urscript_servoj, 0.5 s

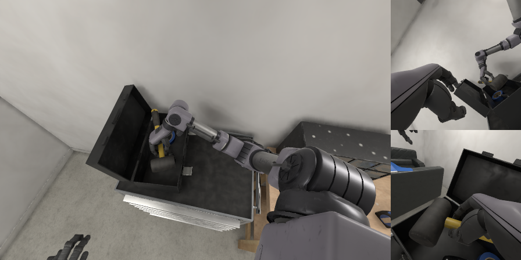R joints 11 28 105 64 -87 -17, 470 -281 1136, -21 27 -94, 78 62 1, 10, tips 15 34 124, 22 62 125, 5 56 125, -12 43 56, -28 40 50. L joints 0 17 128 86 -64 -54, 448 94 1271, 37 -67 -64, -16 63 -76, 44, tips 15 -18 124, 23 -76 125, 5 -76 125, -11 -40 66, -27 -38 59. Torso joints 713. Base. Head -63 57. Camera 191 -63 1813, 25 -49 -84, -89 -45 0
servoj([0.1835, 0.4900, 1.8403, 1.1087, -1.5268, -0.3042]) # right
rq_move(229) # right
set_thumb([0.015, 0.034, 0.124]) # right
set_index([0.022, 0.062, 0.125]) # right
set_middle([0.005, 0.056, 0.125]) # right
set_ring([-0.012, 0.043, 0.056]) # right
set_little([-0.028, 0.040, 0.050]) # right
servoj([0.0048, 0.3027, 2.2262, 1.4931, -1.1093, -0.9435]) # left
rq_move(139) # left
set_thumb([0.015, -0.018, 0.124]) # left
set_index([0.023, -0.076, 0.125]) # left
set_middle([0.005, -0.076, 0.125]) # left
set_ring([-0.011, -0.040, 0.066]) # left
set_little([-0.027, -0.038, 0.059]) # left
set_torso([0.713])
set_base([0.000, 0.000, 0.0000])
set_head([-1.1064, 0.9904])

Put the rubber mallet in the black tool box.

servoj([0.1667, 0.3963, 1.6767, 1.0246, -1.4488, -0.4641]) # right
rq_move(255) # right
set_thumb([0.020, 0.058, 0.115]) # right
set_index([0.020, 0.042, 0.117]) # right
set_middle([0.005, 0.051, 0.123]) # right
set_ring([-0.012, 0.043, 0.055]) # right
set_little([-0.027, 0.040, 0.051]) # right
servoj([0.0053, 0.3021, 2.2253, 1.4932, -1.1096, -0.9441]) # left
set_index([0.023, -0.077, 0.125]) # left
set_ring([-0.012, -0.041, 0.065]) # left
set_base([0.000, 0.000, 0.0001])
